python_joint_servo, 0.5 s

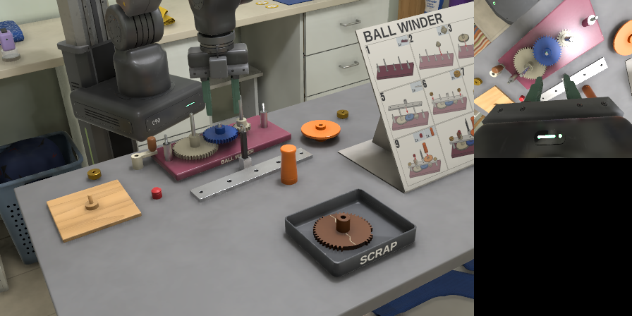R joints 14 34 88 0 59 35, 510 -176 118, 0 0 -100, 75 66 0, 42. Torso joints 487. Camera 1176 -895 543, -58 65 -48, 77 63 -7
arm.servo_j([0.238, 0.590, 1.531, 0.000, 1.022, 0.609])
arm.gripper.move(0.042)
torso.move(0.487)

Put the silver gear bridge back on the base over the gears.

arm.servo_j([0.288, 0.706, 1.282, 0.001, 1.147, 1.404])
